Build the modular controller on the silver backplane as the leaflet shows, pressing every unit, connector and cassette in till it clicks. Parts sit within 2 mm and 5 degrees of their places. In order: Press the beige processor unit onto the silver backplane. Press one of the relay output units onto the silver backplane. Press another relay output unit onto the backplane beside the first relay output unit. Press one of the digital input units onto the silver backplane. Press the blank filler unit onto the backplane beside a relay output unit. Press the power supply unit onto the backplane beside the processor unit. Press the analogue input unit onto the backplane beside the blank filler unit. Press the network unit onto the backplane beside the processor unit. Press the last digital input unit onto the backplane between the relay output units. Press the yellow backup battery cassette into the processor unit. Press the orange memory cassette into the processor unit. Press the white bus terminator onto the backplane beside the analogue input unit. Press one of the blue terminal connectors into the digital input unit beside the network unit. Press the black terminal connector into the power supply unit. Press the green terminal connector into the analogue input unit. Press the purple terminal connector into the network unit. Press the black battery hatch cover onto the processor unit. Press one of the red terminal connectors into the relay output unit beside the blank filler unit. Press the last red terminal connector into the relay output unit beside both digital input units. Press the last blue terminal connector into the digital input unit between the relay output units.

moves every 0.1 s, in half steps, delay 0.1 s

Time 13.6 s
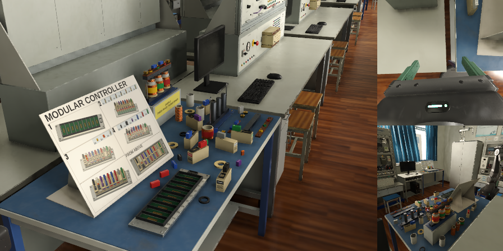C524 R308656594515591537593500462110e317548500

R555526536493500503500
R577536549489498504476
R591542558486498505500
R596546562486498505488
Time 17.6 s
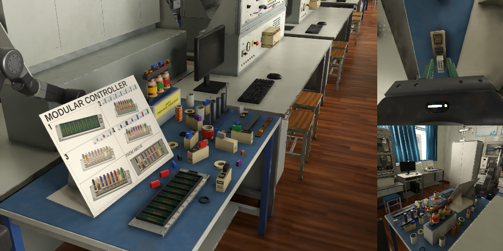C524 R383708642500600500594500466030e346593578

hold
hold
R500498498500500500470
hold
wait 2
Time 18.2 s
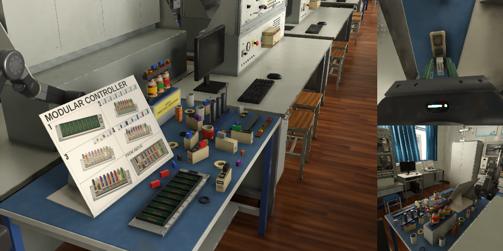C524 R383709642500600500594500466030e346594578

hold
hold
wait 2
R499482498
R499460498
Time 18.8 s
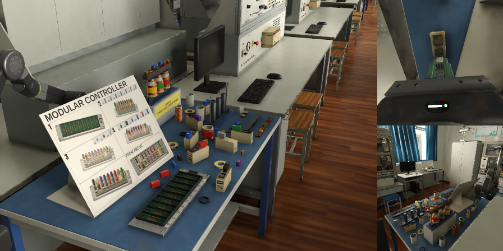C524 R383709642500600500594500466015e346594578

R500422498
R499394496
R492380484500506500500
R481386467500514500500
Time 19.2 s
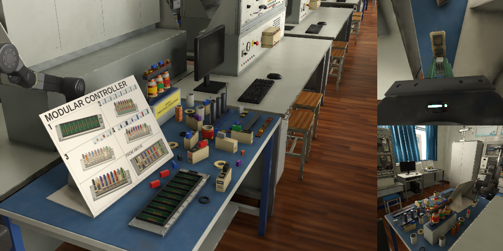C524 R383695642500600500594500466015e344587573

R464418436500520500500
R446454407500524500500
R435480390500526500500
R434492386500526500500
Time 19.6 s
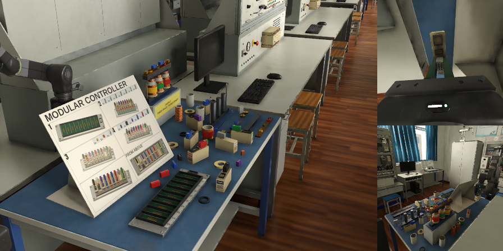C524 R375677630500600500588500453015e338571558

R437498384500526502500
R436498386500526502500
R434498386498526500500
R434498386498526500500
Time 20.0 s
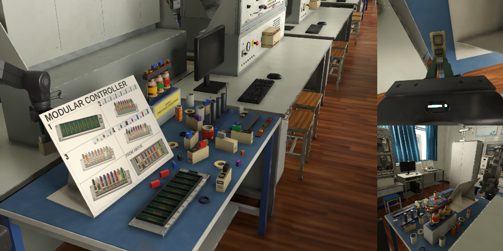C524 R360676603500600500576500435015e330559540

R436498386500526500500
R441498385500526502500
R452498380500526502500
R470498376500526500500
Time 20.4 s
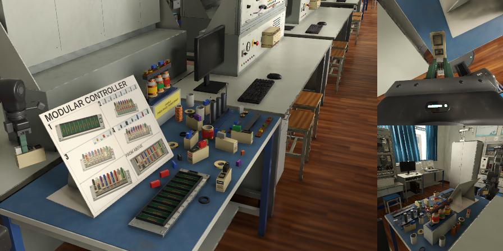C524 R346676578500600500562500422015e323552521

R499498374500526500500
R528498379500526502500
R562498391498528501500
R585500407498526500500
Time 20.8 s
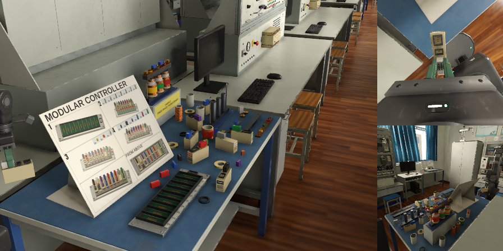C524 R346676555500600501548501412015e321548499

R604500424499526498500
R614500436499526498500
R623500449499526498500
R627502460499526498500
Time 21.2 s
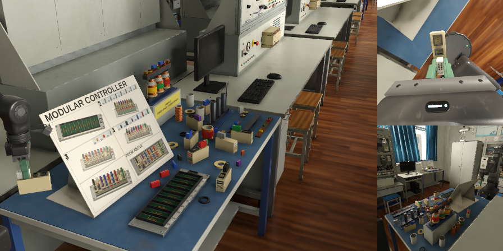C524 R366677537499600501529501404015e322548497

R630504471497526497500
R634504482499526498500
R634506497498526500500
R634508509498526500500
